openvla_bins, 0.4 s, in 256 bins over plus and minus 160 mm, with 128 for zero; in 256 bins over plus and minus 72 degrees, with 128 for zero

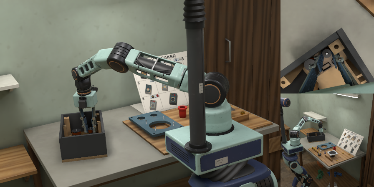R -236 164 1998, 10 91 40, 98 -1 -22, 28. Base. Camera 796, -7 -95 -31

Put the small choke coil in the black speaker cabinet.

128 128 128 128 128 128 80 128 128 128
